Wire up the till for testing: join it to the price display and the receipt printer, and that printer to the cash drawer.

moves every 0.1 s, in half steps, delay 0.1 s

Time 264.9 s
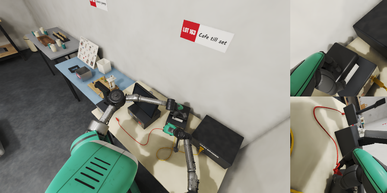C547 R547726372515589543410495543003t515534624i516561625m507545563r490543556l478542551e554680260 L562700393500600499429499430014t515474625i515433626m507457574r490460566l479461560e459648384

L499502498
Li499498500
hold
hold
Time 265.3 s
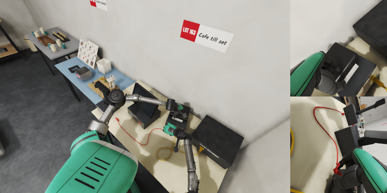C547 R547726371515589543410495543003t515534624i516561625m507545563r490543556l478542551e554680260 L562700393500600499429499430015t515474625i515432625m507457574r490460566l479461560e459648385

R501498504 L500504500
R502496506 L500508500
R505496507 L500516500i500499501
R505498507 L500522500
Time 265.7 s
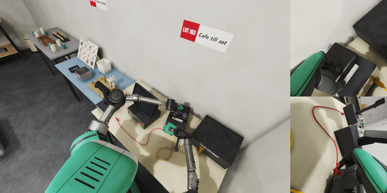C547 R547725372515589543410495543003t515534624i516561625m507545563r490543556l478542551e554679261 L562700393500600499429499430014t515474625i515432625m507457574r490460566l479461560e459648385

L500526500
L500530500
hold
L497530499i500497501
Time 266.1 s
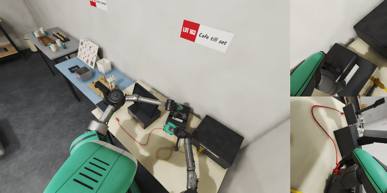C547 R547725373515589543410495543003t515534624i516561625m507545563r490543556l478542551e553679262 L562700393502600500429501430014t515474625i515433625m507457574r490460566l479461560e459649385

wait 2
Li501497501
L500530500
R503500501
R502498499 Li500496501
hold
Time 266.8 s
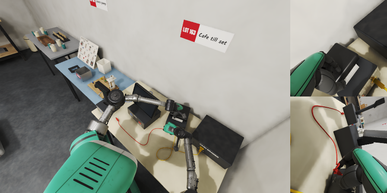C547 R547725373515589543410495543003t515534624i516561625m507545563r490543556l478542551e553680262 L562700393503600500429502430014t515474625i515433625m507457574r490460566l479461560e458649385

hold
R503502503
hold
R503504503 L499530498
R504506505 L499532498i500495502
R505508507 L499536498
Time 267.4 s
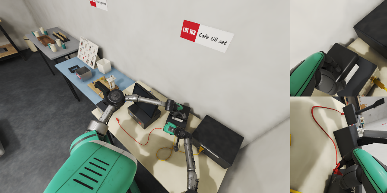C547 R547725372515589543410495543003t515534624i516561625m507545563r490543556l478542551e553679262 L562700393503600500429502430014t515474625i515433625m507457574r490460566l479461560e458649385

R505510509 L500538500
L500540500
R506506504
R506504504
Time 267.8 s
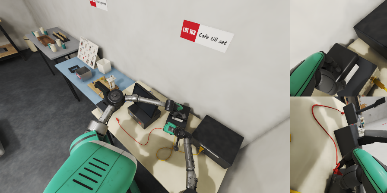C547 R547726373515589543410495543003t515534624i516561625m507545563r490543556l478542551e553680263 L562700393503600500429503430014t515474625i515433625m507457574r490460566l479461560e458649385

hold
hold
Li501494502
hold
R506504504
Li500493501
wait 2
R505504502
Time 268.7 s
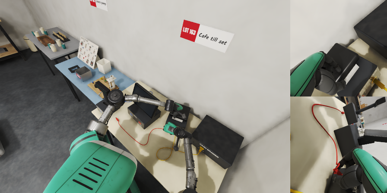C547 R547726373515589543410495543003t515534624i516561625m507545563r490543556l478542551e552680263 L562700393503600500429503430014t515474625i515433625m507457574r490460566l479461560e458649385

Rt501516495i502484495 Li500493502
Rt502517494i503483494
hold
R506504506i503483494
R508504510 Li500493502
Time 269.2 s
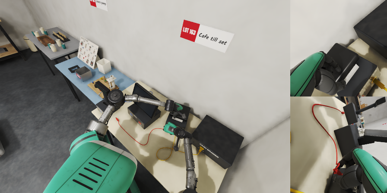C547 R547726373515589543410495543003t515534624i517561626m507545563r490543556l478542551e553680263 L562700393503600500429503430014t515474625i515433625m507457574r490460566l479461560e458649385

R508504510
R508504510
Rt502518494i502482493 Li500492502
R507504508
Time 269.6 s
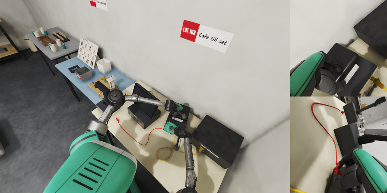C547 R548726374515589543410495543003t515534624i517561626m507545563r490543556l478542551e552680264 L562700393503600500429503430014t515474625i515432625m507457574r490460566l479461560e458649385

Rt502522492i503478491
R506504506t502526489i504475489
Rt503531486i506470486
Rt504534484i506467483 L501540497
